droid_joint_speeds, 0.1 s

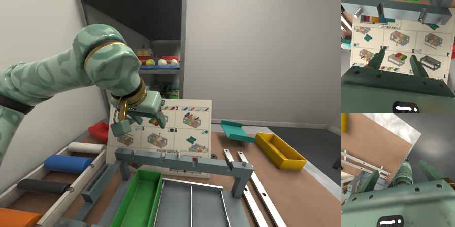R joints 161 62 -111 107 -112 138 -157, 453 -331 232, 0 0 -100, -50 -87 0, 110. L joints 141 55 -85 129 -129 121 -141, 494 227 220, 54 6 -84, -13 99 -1, 69. Torso joints 153. Base. Head 25 25. Camera 240 39 395, 82 38 -42, 42 -91 0

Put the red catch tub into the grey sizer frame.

[0.00, 0.00, 0.00, 0.00, 0.00, 0.00, 0.00, 0.00, 0.45, -0.06, -0.45, -0.81, -0.05, 0.81, -0.13, 0.08, 0.000, 0.000, 0.000, 0.00, 0.00, 0.00]
